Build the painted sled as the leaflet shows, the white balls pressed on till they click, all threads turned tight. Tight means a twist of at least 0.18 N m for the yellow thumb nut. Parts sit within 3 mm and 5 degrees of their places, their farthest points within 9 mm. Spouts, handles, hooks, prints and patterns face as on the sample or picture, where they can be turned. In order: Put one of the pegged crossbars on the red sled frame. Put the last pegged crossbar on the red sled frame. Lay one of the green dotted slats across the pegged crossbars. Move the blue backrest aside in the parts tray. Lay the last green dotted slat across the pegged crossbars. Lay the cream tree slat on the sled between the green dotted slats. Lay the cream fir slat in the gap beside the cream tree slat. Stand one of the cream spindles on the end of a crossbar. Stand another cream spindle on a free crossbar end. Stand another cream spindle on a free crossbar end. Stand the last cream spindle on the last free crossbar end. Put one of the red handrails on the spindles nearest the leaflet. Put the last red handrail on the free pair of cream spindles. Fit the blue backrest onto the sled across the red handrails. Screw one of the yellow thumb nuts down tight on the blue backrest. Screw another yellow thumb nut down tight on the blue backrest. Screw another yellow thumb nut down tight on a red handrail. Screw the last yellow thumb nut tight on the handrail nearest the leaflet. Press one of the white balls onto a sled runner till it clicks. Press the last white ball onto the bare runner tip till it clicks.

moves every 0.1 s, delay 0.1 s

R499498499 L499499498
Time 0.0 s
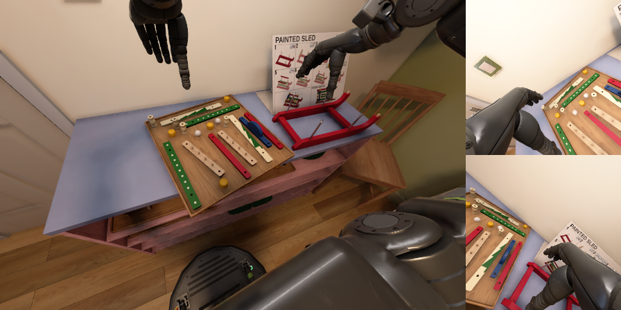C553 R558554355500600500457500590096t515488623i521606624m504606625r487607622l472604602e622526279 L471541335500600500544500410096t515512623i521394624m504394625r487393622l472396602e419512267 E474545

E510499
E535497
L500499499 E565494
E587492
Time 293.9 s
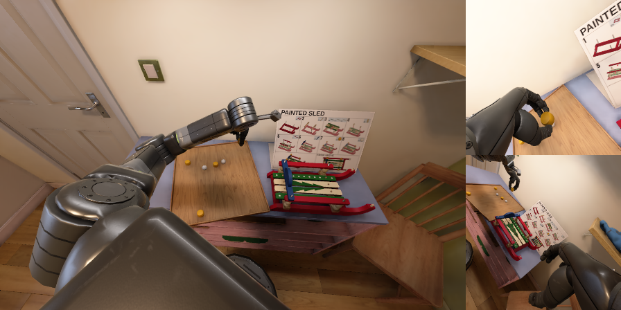C549 R648562273500600500464500593065t515506624i524584626m506588625r490540566l479539560e628561201 L505609365500600500511500401021t515472624i524434626m506437625r490457556l478458551e435593334 E534549

Rt500511500i500488500m501488500
Rt500510500i500487500m500488500
Rt500509500i500489500m500488500
Rt500510500m500490500
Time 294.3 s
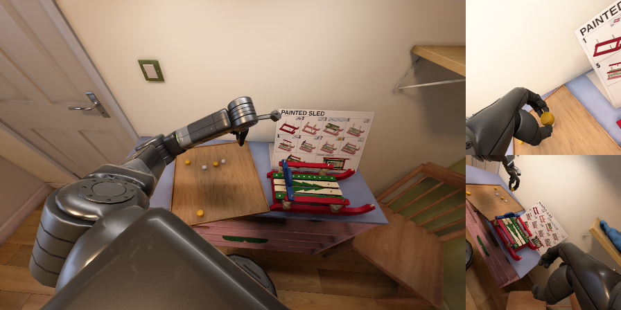C549 R648562273500600500464500593037t515519625i524570626m507573625r490540566l479539560e628561201 L505609365500600500511500401021t515472624i524434626m506437625r490457556l478458551e435593334 E534549

Rt500510500m500495500
Rt500504499i500496499m500498499
Rt501514496i499491498m499492497r500500498l500501498
Rt500500499i500499500m500499500r500499500l500501500
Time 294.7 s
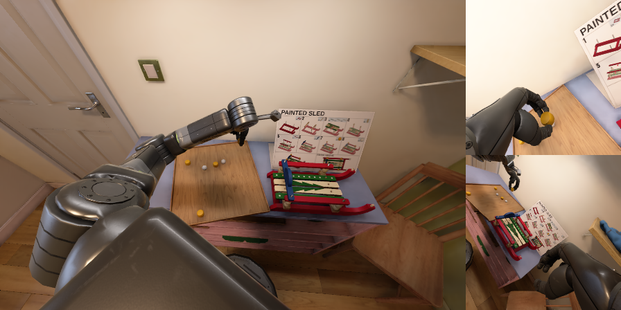C549 R648562273500600500464500593019t515530624i524562626m506564625r490540566l479539560e628561201 L505609365500600500511500401021t515472624i524434626m506437625r490457556l478458551e435593334 E534549

Rt500509498i499497499m500496499r500500499l500500499
Rt499496502i500505501m500503502r500500501l500499501
Rm500502501
hold
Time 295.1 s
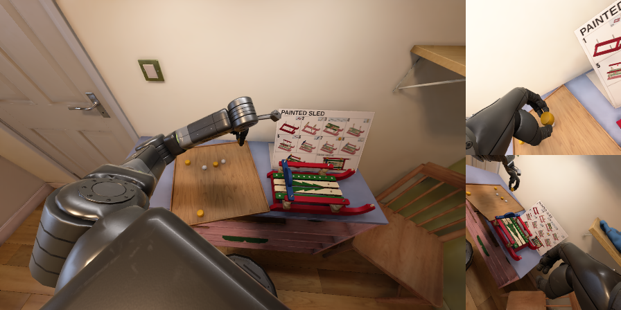C549 R648562273500600500464500593008t515536623i523558625m506560624r490540565l479539559e628561201 L505609365500600500511500401021t515472624i524434626m506437625r490457556l478458551e435593334 E534549

hold
R492506505500499500500 L506501491500502500500e503499502
R484514512500497500500 L514502482500505500500e508497504
R476524520500495500500 L524504472500508500500e514496505
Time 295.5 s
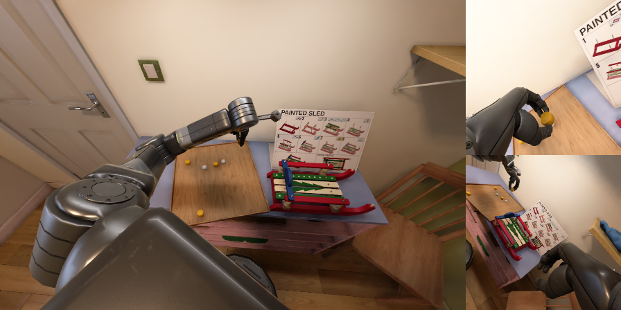C549 R647563274500600500464500593015t515532624i523562625m506562625r490540566l478539559e628562201 L506609364500600500510500401021t515472624i524434626m506437625r490457556l478458551e436593334 E534549

R472529525500494500500 L531505466500511500500e520497505
R468534528500493500500 L535506461500514500500e526502503
R467536530500492500500 L536507460500515499500e528501503
R466535530500491500500 L537506459499516499500e527492507
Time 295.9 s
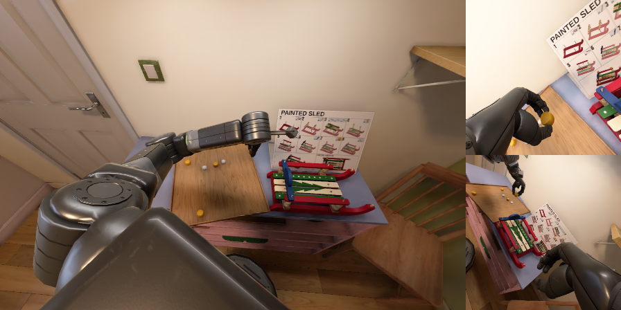C549 R636575284500600500456500590015t515532624i523562625m506562625r490540566l478539559e627568203 L518612351500600500495500400021t515472624i524434626m506437625r490457556l478458551e444592336 E534549

R466534529501491500500 L536506459499517500500e529489507
R466535529501490500500 L536506459500517500500e533497502
R467535529500490500500 L535508459500516500500e535505496
R467535529500490500500 L535508461499515500500e535508492
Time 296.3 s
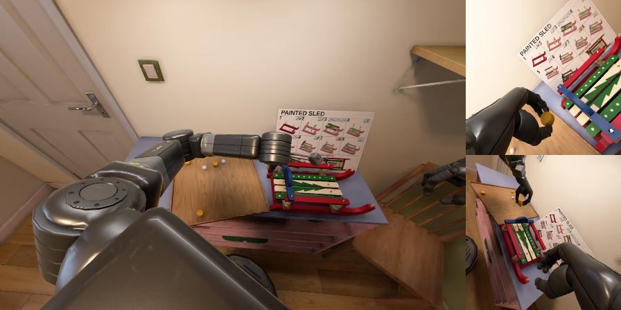C549 R622591296500600500445500583015t515532624i523562625m506562625r490540566l478539559e624577211 L534615334500600500472500404021t515472624i524434626m506437625r490457556l478458551e457590338 E534549

R467535529500490500500 L534509463499513499500e534508490
R466535530501490500500 L527511469500510499500e528508490
R466534530501491500500 L519512477500507499500e519507491
R466535529500491500500 L509510487
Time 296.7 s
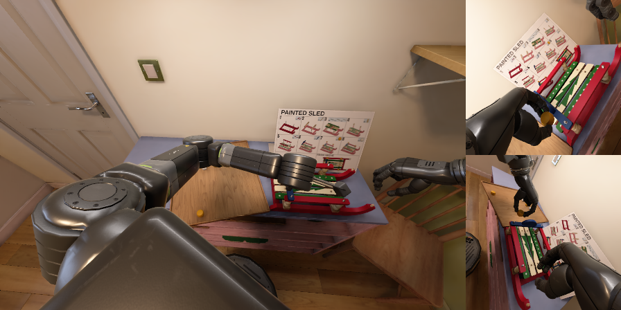C549 R609606309500600500433500574015t515532624i523562625m506562625r490540566l478539559e619584222 L548619319500600500454500411021t515472624i524434626m506437625r490457556l478458551e470593334 E534549

R466535530500491500500 L502509495
R467535530500491500500 L499506500
R467535529501491500500 L498503501
R468535528501492499500
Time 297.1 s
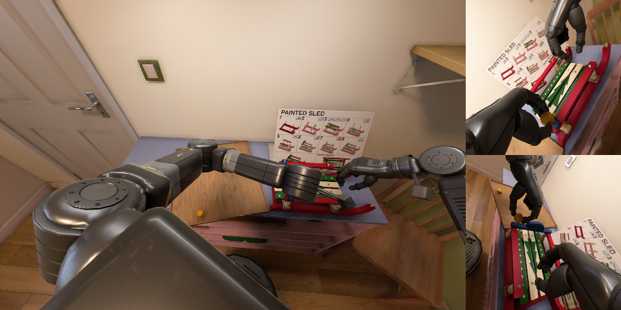C549 R595621321499600499424500565015t515532624i523562625m506562625r490540566l478539559e612590234 L551623315500600500452500412021t515472624i524434626m506437625r490457556l478458551e472595332 E534549

R470534526501493499500
R476531521500495500500 L499499499
R482527514500497500500
R491520508
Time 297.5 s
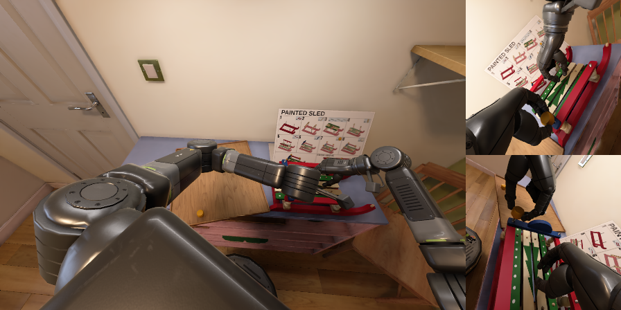C549 R583636332500600499417500556015t515532624i523562625m506562625r490540566l478539559e603594245 L551623316500600500452500412021t515472624i524434626m506437625r490457556l478458551e472595332 E534549

R497514502501499500500
R500510499
R499507499
R499504499
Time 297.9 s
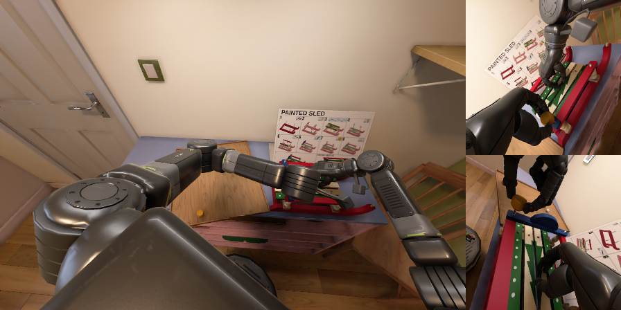C549 R581643334500600500416500555015t515532624i523562625m506562625r490540566l478539559e599596247 L551624316500600500452500412021t515472624i524434626m506437625r490457556l478458551e472595332 E534549

R499502499
hold
hold
R500499499
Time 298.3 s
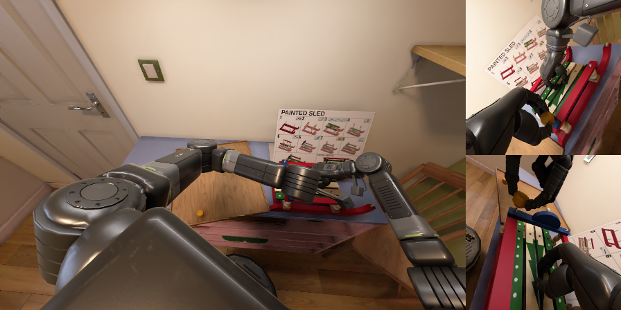C549 R581645334500600500417500555015t515532624i523562625m506562625r490540566l478539559e599597247 L551624316500600500452500412021t515472624i524434626m506437625r490457556l478458551e472595332 E534549

hold
hold
Rt500499500
hold
R500499499
R501499499
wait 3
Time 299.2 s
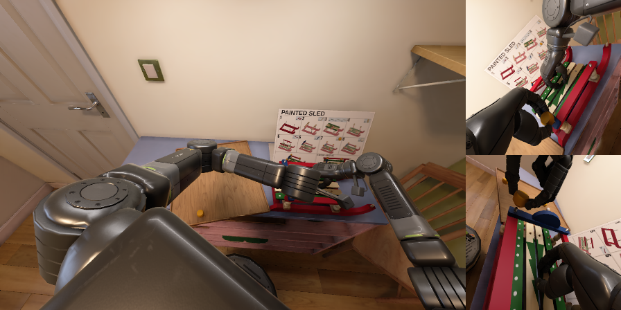C549 R582645334500600500417500555016t515532624i523562625m506562625r490540566l478539559e599597247 L551624316500600500452500412021t515472624i524434626m506437625r490457556l478458551e472595332 E534549

R499501499
R501504498
R502506497t501499501
R503509496
R503512496
R503514496t500496501
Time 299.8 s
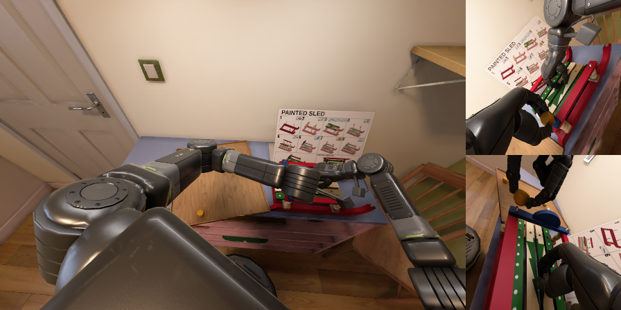C549 R583645334500600501417499555013t516534624i523562625m506563625r490540566l478539559e599597247 L551623316501600500452500412021t515472624i524434626m506437625r490457556l478458551e473595333 E534549

R503515496
R503516496t499493502
Rt499492502
Rt499491502
R502516496t499490502
Rt498489503
Rt498489503m500499501
Rt498488503
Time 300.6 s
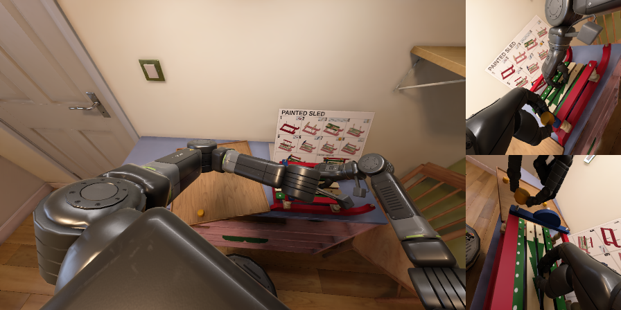C549 R584645334500600501416499555012t516535623i523562625m506562625r490540566l478539559e600597247 L551623316501600500452500412021t515472624i524434626m506437625r490457556l478458551e473595333 E534549

R502517496t498487503 L503500500
Rt498486503
L503501500
Rt497485502
Rm500501500
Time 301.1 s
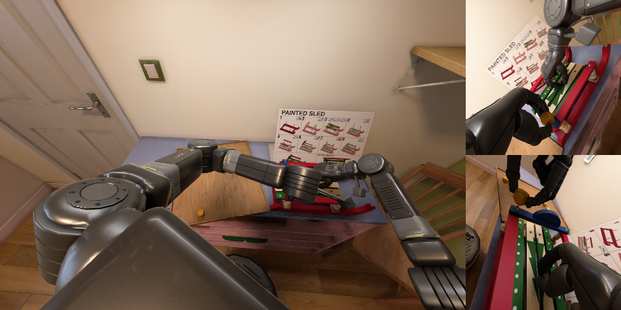C549 R583645334500600501416499555012t516535624i523562625m506561625r490540566l478539559e600597247 L552624316501600500452500412021t515472624i524434626m506437625r490457556l478458551e474595333 E534549

Rt497484502 L501501501
Rt497484503i501501500
Rm501502501
Rt497483503
hold
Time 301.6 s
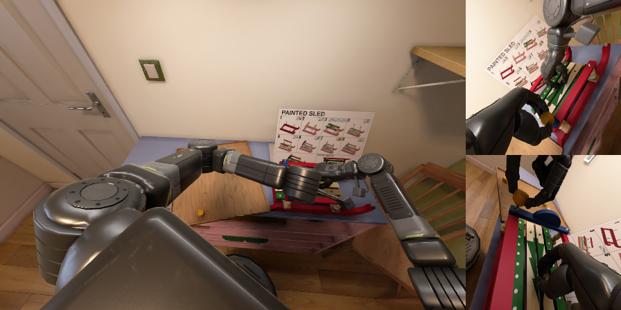C549 R583645334500600501417499555013t516534623i524562625m507561625r490540566l478539559e600597247 L552624316501600500452500412021t515472624i524434626m506437625r490457556l478458551e473596333 E534549

Rt496482503m500502501
Rt496481503
Rm500503501
Rt496480503 L503500501
R504517495 L503501502
Rt496480503 L503501501
Rt496479503
hold
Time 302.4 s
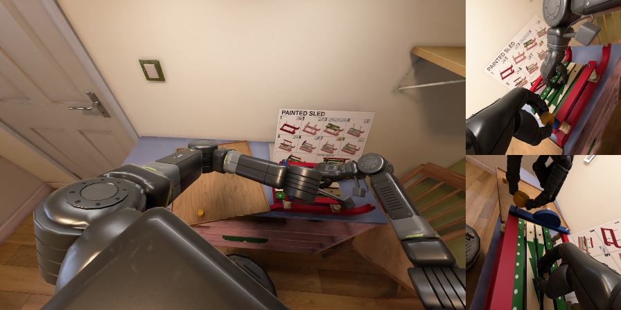C549 R583645334500600501416499555014t515533624i524563625m507562625r490540566l478539559e600597247 L552624316501600500452500412021t515472624i524434626m506437625r490457556l478458551e474596332 E534549

Rm500502501
Rt496479503
L501499500
Rt496479503 L500500499
hold
L501502501
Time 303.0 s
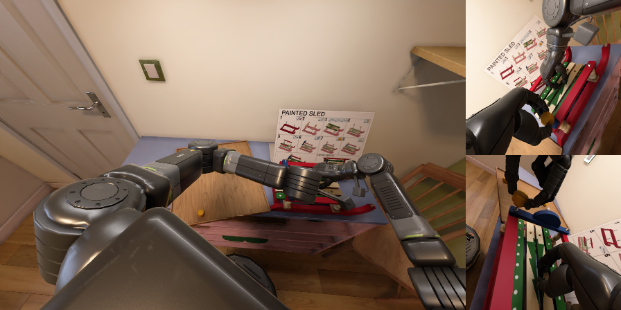C549 R583645334500600501416499555015t515533624i524563625m507564626r490540566l478539559e600597247 L552624315501600500452500412021t515472624i524434626m506437625r490457556l478458551e474596332 E534549

Rt496478502m499500500 L502502501
Rm500499500 L502503501
Rt497478502m500498499
L502503501
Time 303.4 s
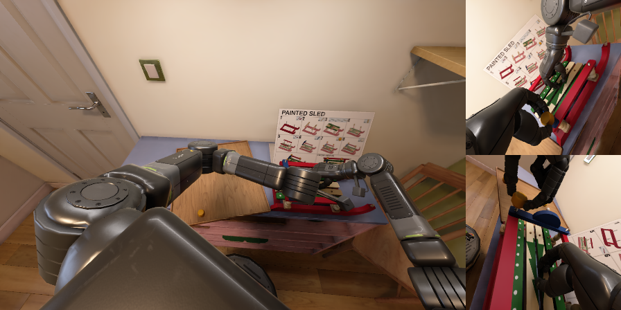C549 R583645334500600501416499555016t515532625i524563625m506564626r490540566l478539559e600597247 L552625316501600500452500412021t515472624i524434626m506437625r490457556l478458551e474596332 E534549

L502504501
L502505500
L502503500
hold
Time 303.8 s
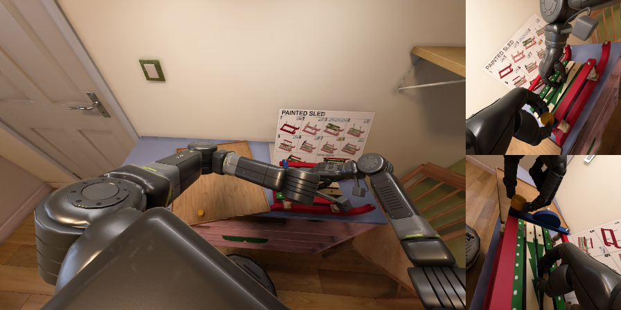C549 R583645335500600501416499555015t515532625i524563625m506562625r490540566l478539559e600597247 L552626316501600500452500412021t515472624i524434626m506437625r490457556l478458551e473597332 E534549

Rt497479501
hold
hold
hold
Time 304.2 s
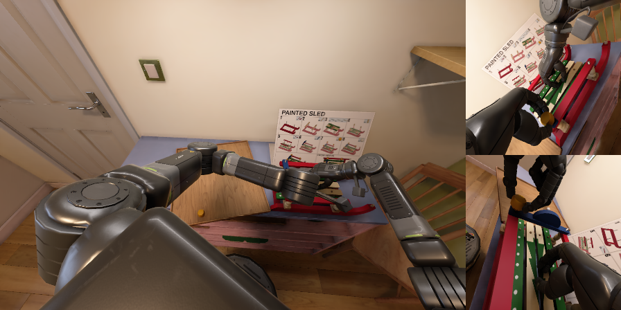C549 R583645334500600501416499555015t515532623i524563625m506562625r490540566l478539559e600597247 L552627315501600500452500412021t515472624i524434626m506437625r490457556l478458551e473597332 E534549

hold
R505518494m500501501
hold
Rt497480503
hold
Rt497481503
hold
L502500500500507501500
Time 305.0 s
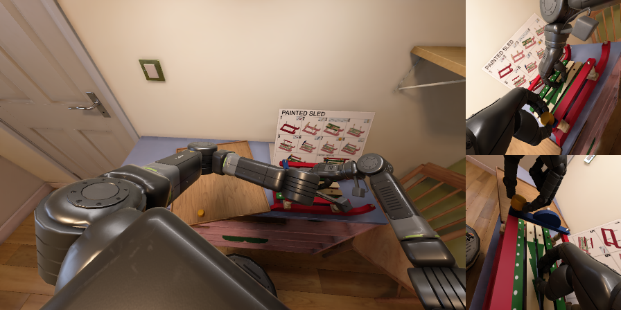C549 R583645334500600501416499555016t515532623i524563625m506562625r490540566l478539559e600597247 L552627315501600500452500412021t515472624i524434626m506437625r490457556l478458551e473597332 E534549

Rt497481504 L502501500500516501500
Rm500502502 L502501500500532500500e473486514
Rt497481503 L502501500500548500500
R505519495t497481503m500501501 L501500500499556500500
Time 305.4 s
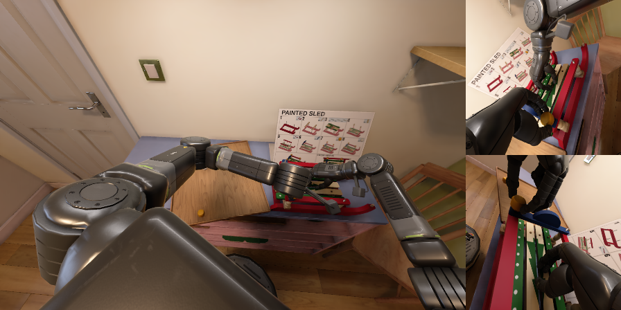C549 R583645334500600501416499555015t515533624i524563625m506563626r490540566l478539559e600597247 L552627316500600500426500433021t514472624i524434626m506437625r490457556l478458551e468594335 E534549

L502500500499557500500e468469517
L502500500499552500500e482457519
Rt497481502 L502500499499546500500e495449518
R505519494m500501500 L502500500499541500500e505454513
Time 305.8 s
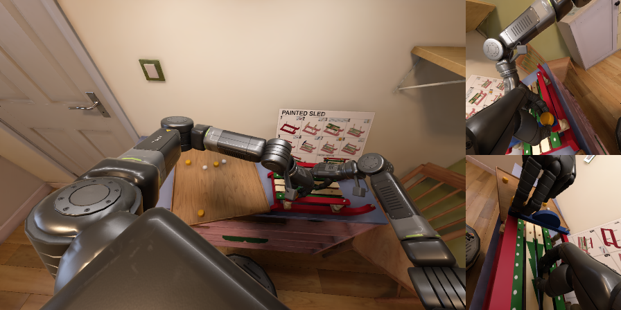C549 R583645334500600501416499555015t516533625i524563625m506562626r490540566l478539559e600597247 L553627315500600501400499504021t514471624i524434626m506436626r490457556l478458551e455580342 E534549

R505518494t496480502 L502500500499539500500
L502500500499539500500
Rt496480502m500501500 L502500500499540500500e518500499
L502500499499544500500
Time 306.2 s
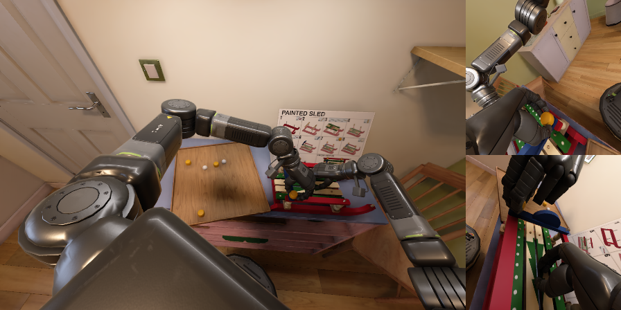C549 R583645334500600501416499555015t516533624i524563625m506563626r490540566l478539559e600597247 L553627316500600500418500557021t514471624i524434626m506436626r490457556l478458551e459569345 E534549

L502500499500549500500e536503495
L502500499500555500500
Rt496480502 L502499499500558500500
L501499499500559501500e554497483
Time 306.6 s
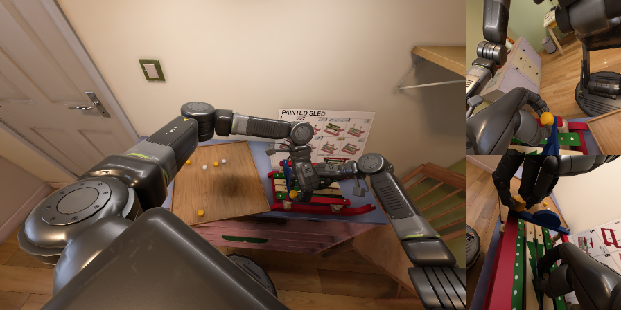C549 R583645334500600501416499555015t515532624i524563625m506563626r490540566l478539559e600597247 L553627315500600500476500597021t514471624i524434626m506436625r490457556l478458551e473570343 E534549

L501500499500559501500
Rt496480502 L501500499500547501500
L501500499500524500500
Rm500500499 L501500500501507500500
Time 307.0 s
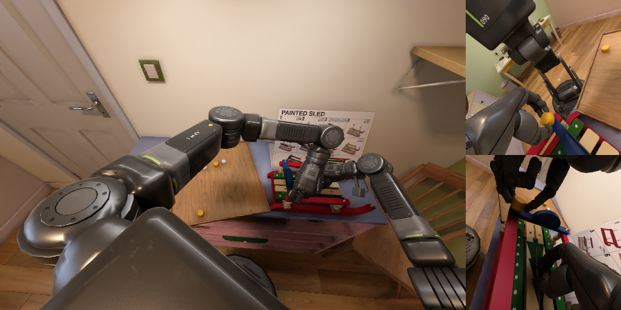C549 R583645334500600501416499555015t516533624i524563625m506563625r490540566l478539559e599597247 L553627315500600499546501589021t515472624i524435625m506437625r490457556l478458551e492569336 E534549

hold
Rm500499500
Lt501492498i500505498m499504498
L501501500500498500500t500497500i500502500m500501500
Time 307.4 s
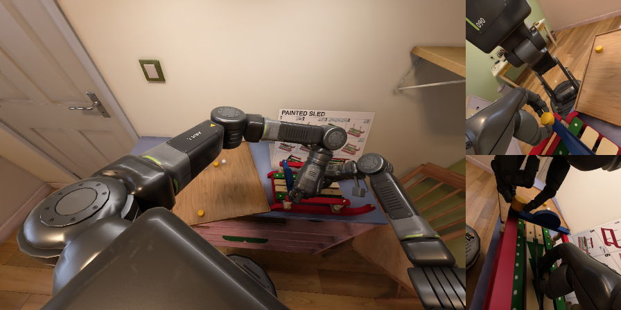C549 R583645334500600501416499555016t515532624i524563625m506563625r490540566l478539559e600597247 L553627315500600500548500588021t515472624i524435625m506437625r490457556l478458551e494569336 E534549

L501502501500496500500t500501500i500499500m500499500
L501502501500489500500t500501500i499498500m501498500e492499505
Rt496480502 L501501500500480500500t501501500i500498500m500498500
L500500501501465500500t501502500i500497500m500497500
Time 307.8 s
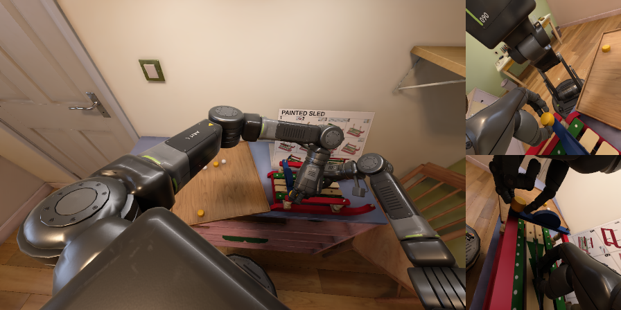C549 R583645334500600501416499555015t515532624i524563625m506562625r490540566l478539559e600597247 L553627315500600500538500592025t514474624i524433625m507435625r490457556l478458551e492569337 E534549

L500500501500451500500t501504500i500496500m500496500e456504517
L500500501500443500500
L501500500499441500500t500501500m500496500r500501502l500501501
Rt496481503i499500500m500501501 L502499500499446499500r500502506l500502505e455496510
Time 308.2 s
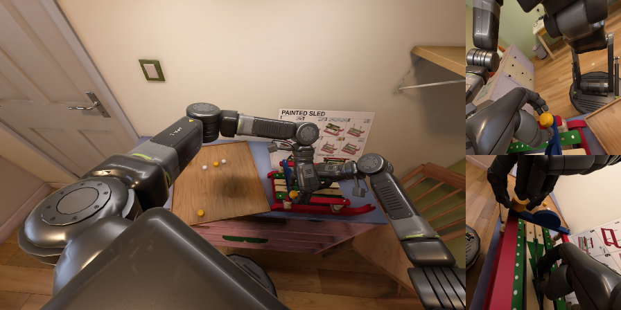C549 R583645334500600501416499555015t515532623i524562625m506562625r490540566l478539559e600597247 L553628315499600501470499595033t515478625i524430625m507431626r490457556l478458551e477570342 E534549

R505518495 L502499500500450499500r500502504l500502504e463484509
L502499500500456499500r500503504l500500505
Rt496482503 L502500499499461499500r500502504l501501504
L502500500499465500500l501501504e490483503
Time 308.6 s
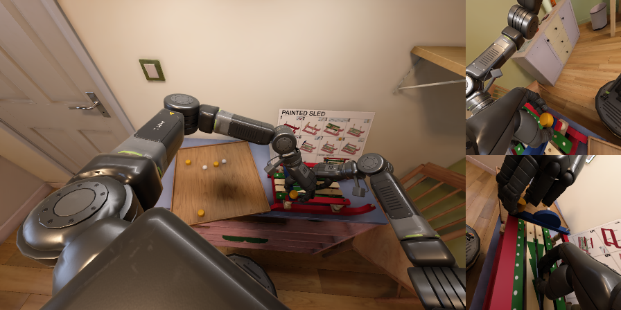C549 R583645335500600501416499555015t515532623i523562625m506562625r490540566l478539559e600597248 L553627315500600500416500555033t515477625i524429625m506429626r490460561l478460556e461565346 E534549

Rt496482503m501502501 L502500501500466501500
L502500500500465501500r500500502l500500502
L502501500500463500500
R505518495t496482503 L502500501500461500500r500499501
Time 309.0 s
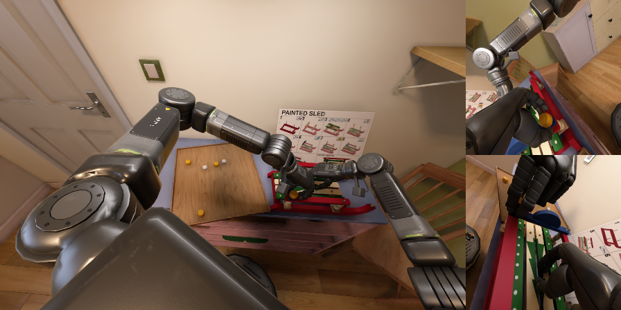C549 R583645335500600501416499555015t515532624i523562625m507562625r490540566l478539559e600597248 L553627315499600500400499509033t515477625i524429625m506429626r490461565l479461559e458562347 E534549

L503500501500455500500r500499501
L503500501500447500500e528524492
Rm499501500 L503500501500442500500
Rt496482502 L503499501501442500500e547522485
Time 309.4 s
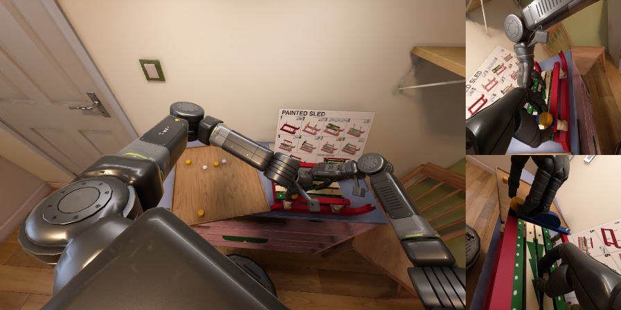C549 R583645334500600501417500555015t515532625i523562625m507563626r490540566l478539559e600597247 L553628315500600499417500444033t515477625i524429625m506429626r490460566l478461560e464571345 E534549

L503500501501459500500
Rm500499500 L502500500501482501500
hold
Rt496481502
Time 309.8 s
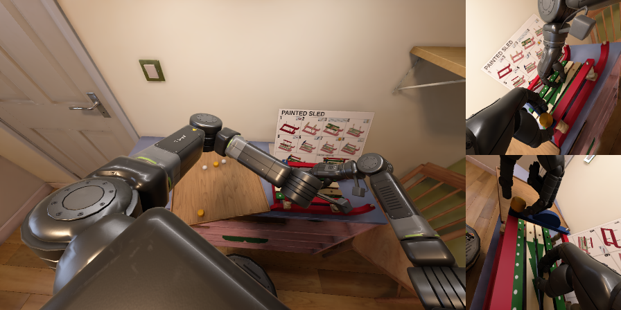C549 R583645335500600501416499555015t515533624i523562625m506563626r490540566l478539559e600597248 L553627315501600500452500412033t515477625i524429625m506429626r490460566l478461560e476578341 E534549

hold
hold
Rt496481502
L503501501
hold
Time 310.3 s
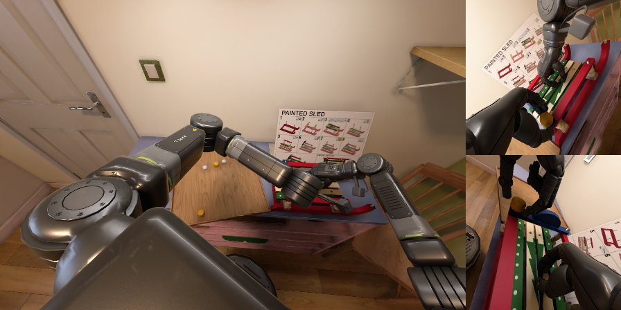C549 R583645335500600501416499555015t515532624i523562625m506562626r490540566l478539559e600597248 L553627315500600500452500412033t515477625i524429625m506429626r490460566l478461560e477577340 E534549

hold
Rm500500499
hold
Rt496481502
L501500501500501500500t500495500i500504500m500505500
Rm500500501 L501500501500502500500t500494500i500505500m500506500
L502500501500506500500i500505500m500506500
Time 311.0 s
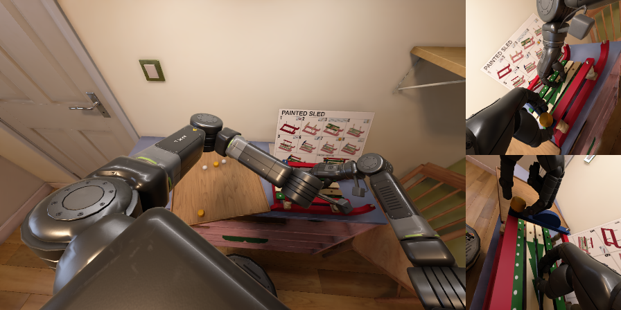C549 R583645335500600501416500555015t515532624i523562625m506562625r490540566l478539559e600597248 L553628315500600500451500413029t515475625i524431625m506431626r490460566l478461560e477577340 E534549

Ri501500500 L502500501500512500500t500495500i500505500m500506500
L502500501500523500500t500500499i500505500m500501500
L502501501499540501500i500505500m500500499e467483512
L501501500499551501500t500492498i500502499m500505498l500500499
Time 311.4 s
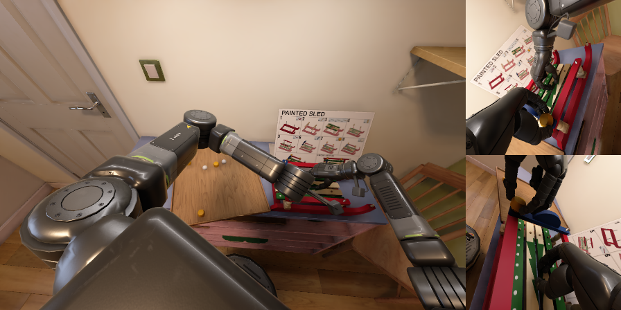C549 R583645335500600501416499555015t515532624i524562625m506562625r490540566l478539559e600597248 L553628315500600500431500428024t515474625i524436626m506435626r490460566l478461560e472576342 E534549

Rm500501500 L500500500499555500500t501483496i499504498m500508497r500500497l501500497e464474510
L501500500499553500500t502477493i499508497m499511496e478467508
Rt496482502 L502500501499545499500t501479494m499512496r500500497
L502500501499537499500r500500497l501500497
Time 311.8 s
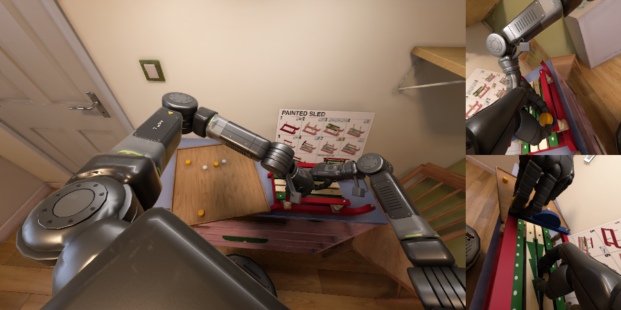C549 R583645334500600501416500555016t515531624i524562625m506562625r490540566l478539559e600597247 L553628315499600500400499495021t516471624i524436625m506435626r490460563l479461557e460565346 E534549

L502500501500533500500i498509497r500500497
L503500501500533500500t500483495i498507498m500510496
L503500501500533500500t500485496m500509497r500500497l500500498
L503500501500534500500t500483495m500509496l500500498e508516498
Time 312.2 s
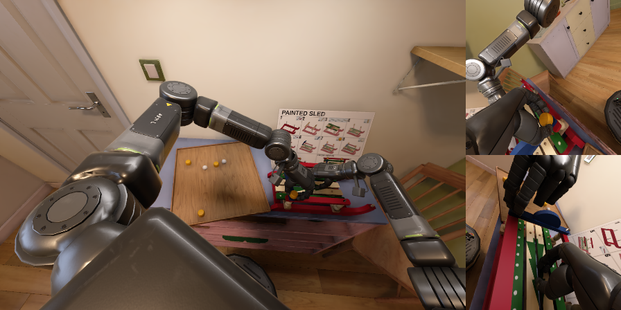C549 R583645335500600501416499555016t515532624i524562625m506563625r490540566l478539559e600597247 L553628315500600500409500542021t516471624i523436625m506436626r491460560l479461555e460558347 E534549

Rt496483502 L502500500500536500500t500481494i499509497m500510496r500499497
L502500500500543500500t499480493l500499498
L502500501500550501500
Rt497484503m500500501 L503500500500555501500r499499499
